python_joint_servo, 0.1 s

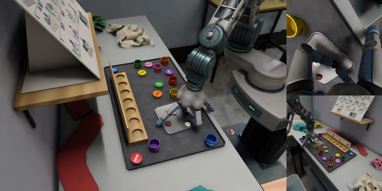R joints 75 -108 27 110 2 39 -62, 433 42 5, 6 1 -100, -7 100 0, 17, tips 0 -18 127, 119 0 143, 0 18 126, -118 0 144. Torso joints 524. Base. Camera 746 526 650, -20 -70 -69, -96 28 -1
arm.servo_j([1.309, -1.886, 0.475, 1.923, 0.038, 0.685, -1.084])
arm.gripper.move(0.017)
arm.move_thumb(0.000, -0.018, 0.127)
arm.move_index(0.119, 0.000, 0.143)
arm.move_middle(0.000, 0.018, 0.126)
arm.move_ring(-0.118, 0.000, 0.144)
torso.move(0.524)
base.move(0.000, 0.000, 0.000)

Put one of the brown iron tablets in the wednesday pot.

arm.servo_j([1.306, -1.884, 0.460, 1.922, 0.039, 0.703, -1.085])
arm.gripper.move(0.016)
arm.move_thumb(0.000, -0.017, 0.126)
arm.move_index(0.118, 0.000, 0.144)
arm.move_ring(-0.116, 0.000, 0.145)
